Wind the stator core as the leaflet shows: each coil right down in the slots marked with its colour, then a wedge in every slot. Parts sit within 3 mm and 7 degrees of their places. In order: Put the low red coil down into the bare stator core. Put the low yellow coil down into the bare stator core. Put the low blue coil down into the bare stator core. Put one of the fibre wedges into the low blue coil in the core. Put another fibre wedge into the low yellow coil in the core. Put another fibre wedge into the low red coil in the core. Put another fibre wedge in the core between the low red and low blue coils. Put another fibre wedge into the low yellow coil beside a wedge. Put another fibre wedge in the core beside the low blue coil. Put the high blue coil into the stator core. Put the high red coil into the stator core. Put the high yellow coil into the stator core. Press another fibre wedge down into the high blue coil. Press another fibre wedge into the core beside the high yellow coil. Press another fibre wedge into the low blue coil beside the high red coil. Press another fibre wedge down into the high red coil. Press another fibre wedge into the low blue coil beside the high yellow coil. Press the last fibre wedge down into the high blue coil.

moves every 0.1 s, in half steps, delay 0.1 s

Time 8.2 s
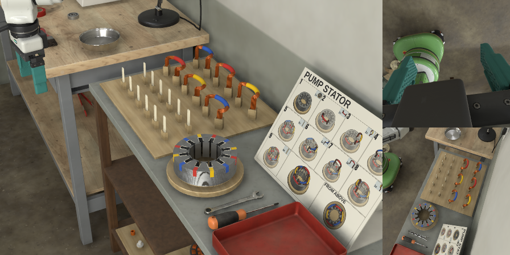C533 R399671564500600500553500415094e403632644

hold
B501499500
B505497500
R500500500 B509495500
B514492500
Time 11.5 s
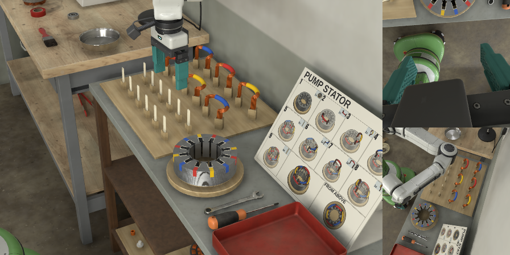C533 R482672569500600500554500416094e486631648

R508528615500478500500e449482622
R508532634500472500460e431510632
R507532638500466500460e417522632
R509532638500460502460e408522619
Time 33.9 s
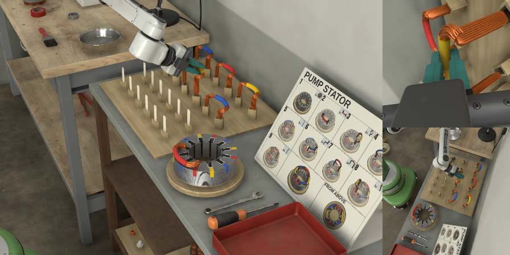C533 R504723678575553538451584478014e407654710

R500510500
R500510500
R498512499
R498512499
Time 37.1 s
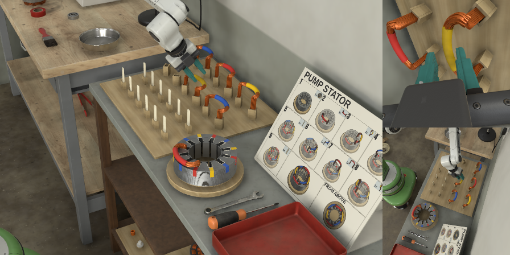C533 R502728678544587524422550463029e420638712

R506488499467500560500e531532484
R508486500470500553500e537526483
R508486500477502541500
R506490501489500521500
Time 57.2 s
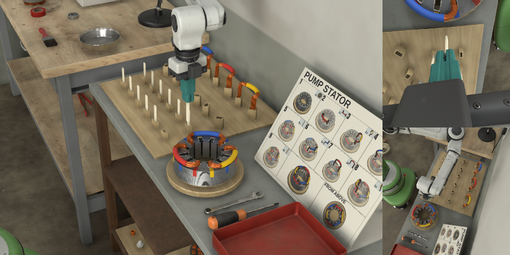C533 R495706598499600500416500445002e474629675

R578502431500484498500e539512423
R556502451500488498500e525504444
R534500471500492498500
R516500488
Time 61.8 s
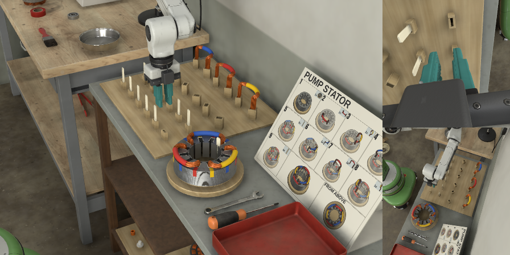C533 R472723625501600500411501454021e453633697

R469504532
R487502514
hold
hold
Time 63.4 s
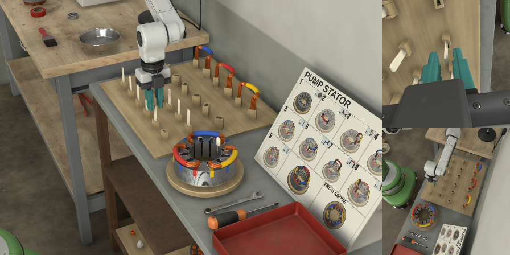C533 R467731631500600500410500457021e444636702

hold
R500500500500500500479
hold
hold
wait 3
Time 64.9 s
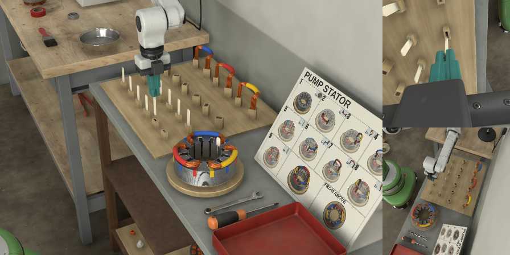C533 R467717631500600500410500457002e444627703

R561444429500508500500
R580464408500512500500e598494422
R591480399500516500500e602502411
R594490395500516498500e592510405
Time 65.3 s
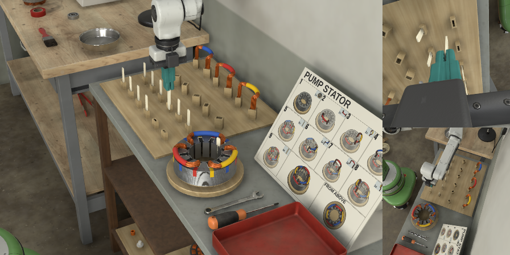C533 R481706616499600500407500463002e458622694

R592498395500516498500e582514399
R593500393500516498500e575516393
R594502395500516498500e563516396
R591500400500514498500e554518392
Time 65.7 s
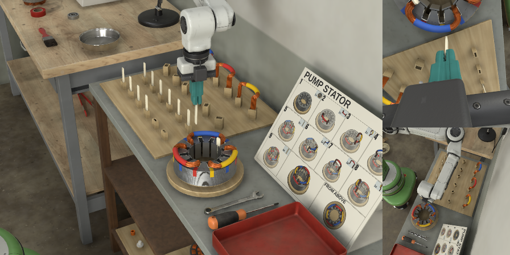C533 R501706594499600500403500474002e476624672

R578500413500512498500e539516408
R557502437498508499500e526512430
R534502463498504499500
hold
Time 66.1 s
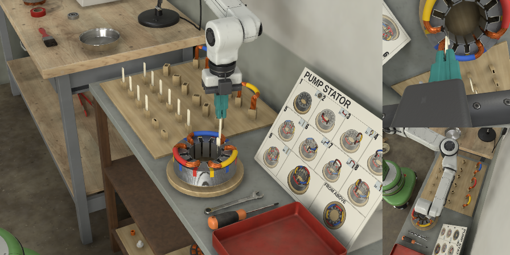C533 R515706577500600500402499481002e485627653

R503500497
hold
hold
R500510502501500498500
R500522500503502495500
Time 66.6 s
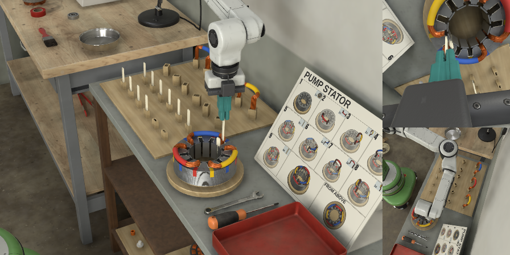C533 R516706576500600499402500482002e486628651

R500532500
R502532500
R502528501
R500520500
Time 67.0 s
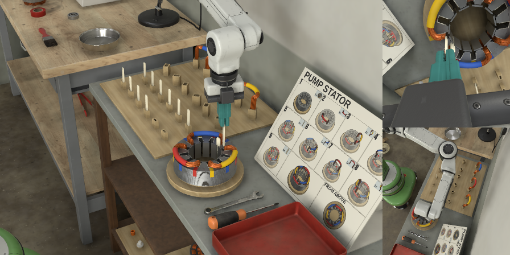C533 R516711577502600501402502483002e486631650

R496514499
R494512499
R496514499e500502500
R500520500e501506496
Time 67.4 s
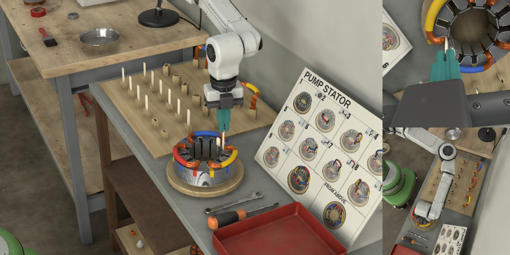C533 R516715576502600501402502483002e486633650

R502538500e500520492
R502554500e498532490
R502554500e498530490
R500540500
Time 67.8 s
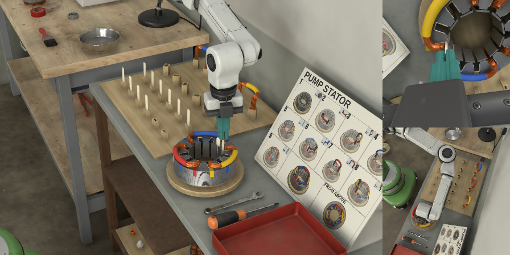C533 R516723576502600501402502483002e486637648

R500520500
R500506500
hold
hold
R500502500500500500519
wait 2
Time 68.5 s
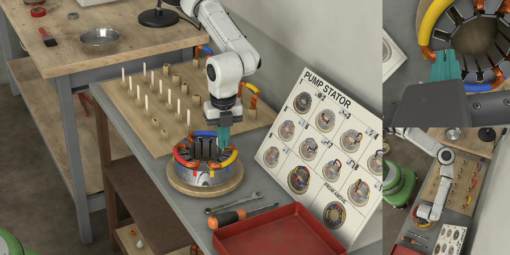C533 R516728576502600501402502483002e485640647

hold
hold
R500500500
hold
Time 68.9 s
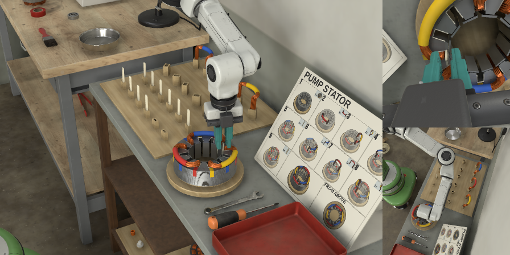C533 R516729576502600501402502483021e485640647

hold
R498486500
R499466502
R486454520500498500500
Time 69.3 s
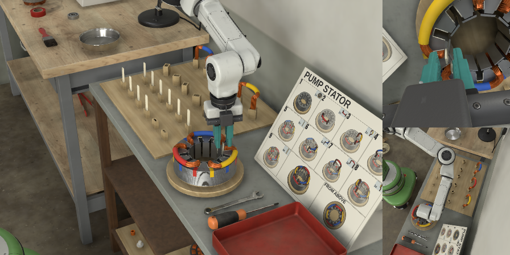C533 R516727576502600501402502483021e485640647

R462456546
R440468574500494500500e473468585
R423488597500492500500e459472603
R413502608499488502500e445480612
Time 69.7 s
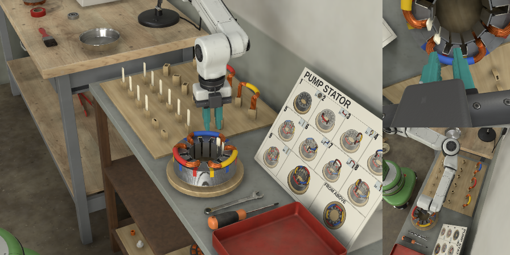C533 R507719588503600501402503480021e482634659

R410508613499486502500e434492609
R410510611500486502500e426488609
R408510613500486502500e417490599
R410510613500486502500e406488597
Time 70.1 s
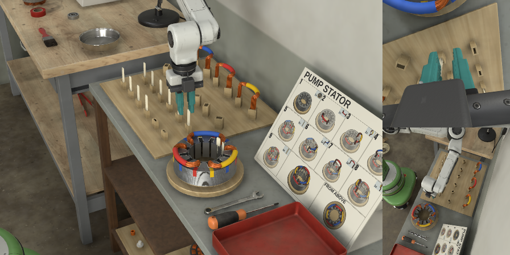C533 R488721611502600500404502471021e469630682

R410510611499486502500e395482594
R411510608499486504500e389478585
R413508608500488502500e382474574
R426508592500490502500e393474559
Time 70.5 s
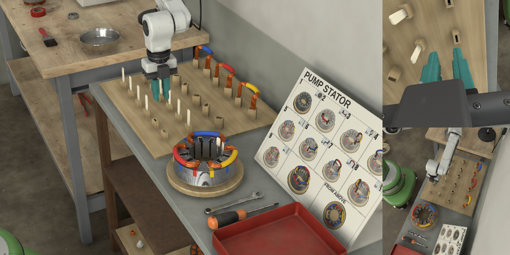C533 R470723634500600500408500461021e447627702

R442506568500492502500
R467502541
hold
R497500503
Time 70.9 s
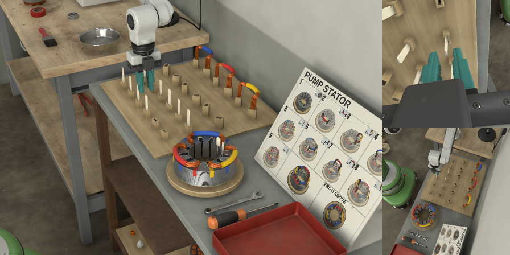C533 R459724647500600500410500457021e429623711

hold
R500500500
R502502500
R500514500
R500526500
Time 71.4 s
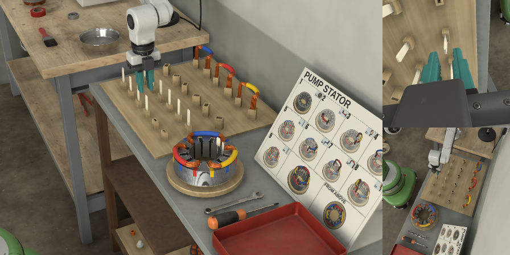C533 R459724647500600500410500457021e429623711

R500532500
R500530500
R500518500
R500506500
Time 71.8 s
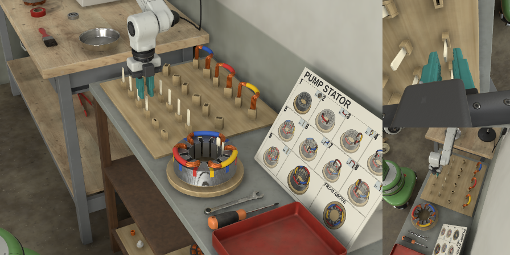C533 R459730647500600500410500457021e429628711

hold
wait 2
R500498500500500500479
hold
hold
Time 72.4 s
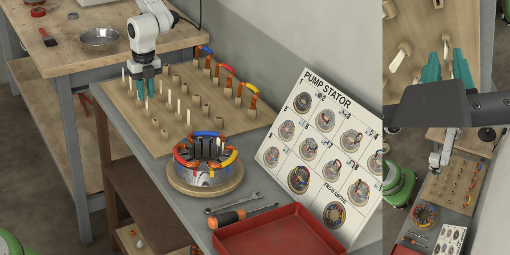C533 R459731647500600500410500457021e429628710

hold
hold
hold
hold
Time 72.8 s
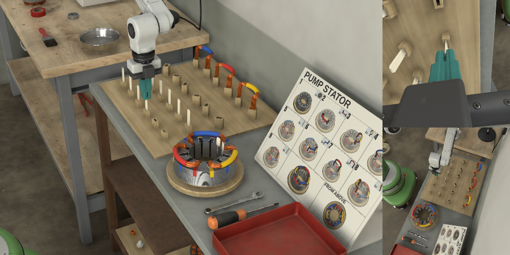C533 R459731647500600500410500457002e429628710

hold
R500490500
R500470500
R500444500
R500420500e520394489
R507412486500498500500e537382476
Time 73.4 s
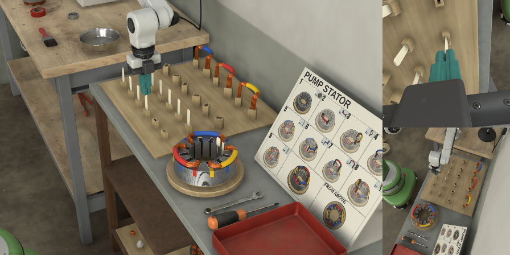C533 R459725647500600500410500457002e428624711

R517422461500494500500e546420470
R531444433500486500500e565472463
R545460405500478500500e594506448
R553476388500472500500e611526434
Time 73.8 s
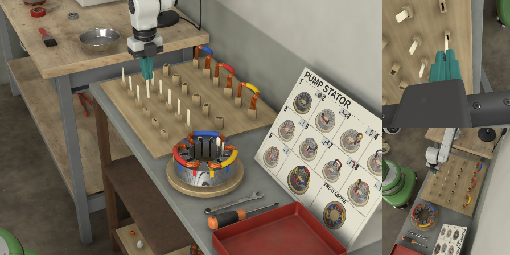C533 R463709640500600500412500452002e438606705

R555486381500468500500e615532422
R557494381500466500500e609532414
R555498381498466500500e596534406
R555500381498466500500e585532403
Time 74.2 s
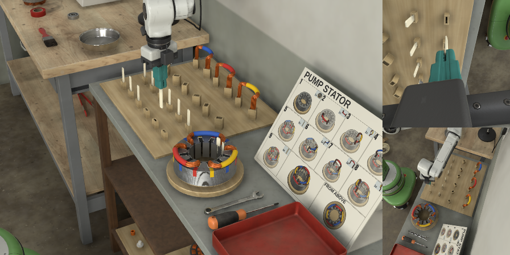C533 R474705616500600501425500434002e462612689

R555500381500464498500e578526397
R555500381500464498500e568526391
R555500381500466498500e558526391
R556500383500468500500e548524393
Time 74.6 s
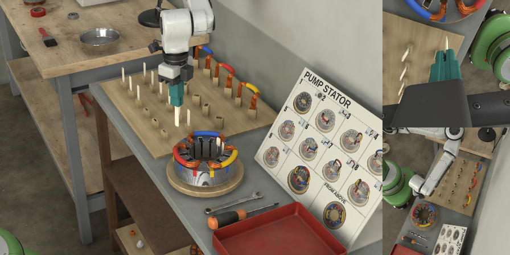C533 R486705591500600500444500417002e479618667

R553500388500470500500e540518395
R545502405498476499500e528514411
R532500430498486499500
R519500460500492498500
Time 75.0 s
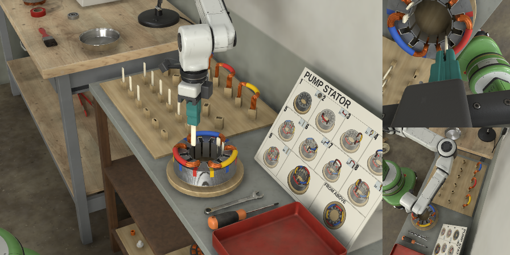C533 R497706568499600500463500407002e487622646

R508498484
hold
hold
hold
hold
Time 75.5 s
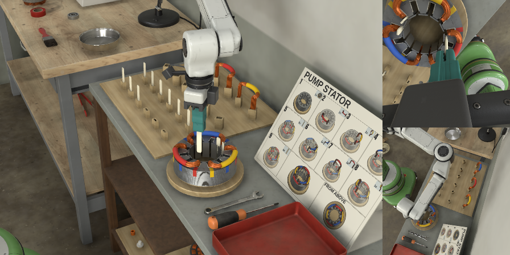C533 R500706562500600500467500406002e488623641

R500500502
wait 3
R500510500
R500522502
R500532500
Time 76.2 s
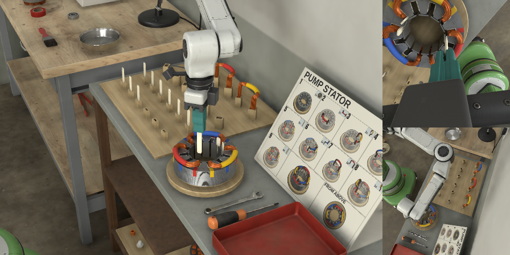C533 R500707563500600500466500406002e488624641

R500532498
R500526498
R500520500
R500516502
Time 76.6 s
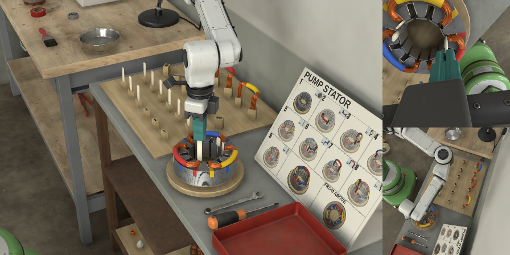C533 R500713563500600500467500406002e488628640

R501514504e500500500
R501512504
R500518500
R500538498
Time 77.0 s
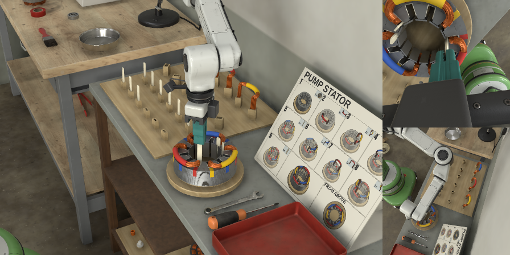C533 R500716563500600500466500406002e488629640

R500554498
R500554498
R500540498
R500522500
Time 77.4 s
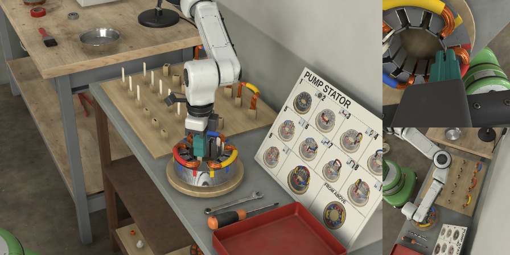C533 R500727563500600500467500406002e488636638

hold
hold
R500500500
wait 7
R500500500500500500519
hold
hold
hold
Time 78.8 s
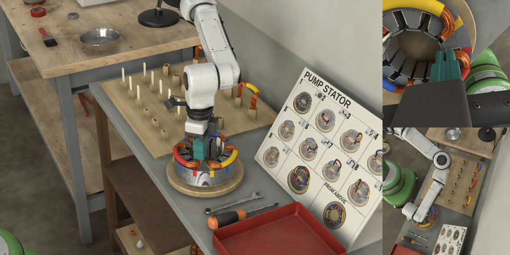C533 R500728563500600500466500406002e488637638

hold
hold
hold
hold
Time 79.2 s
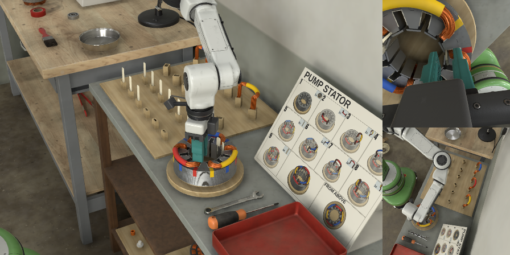C533 R500728563500600500467500406021e488637638

R500494500
R499478502
R496462509
R483456533500502500500
R470460563502506500500e491464562
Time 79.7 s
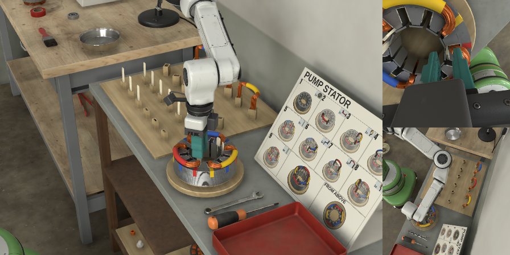C533 R499724564500600500466500406021e488635639

R457476593500512500500e480462587
R447492612500518500500e468472605
R443504621500524500500e457478611
R441506620500528500500e450480605
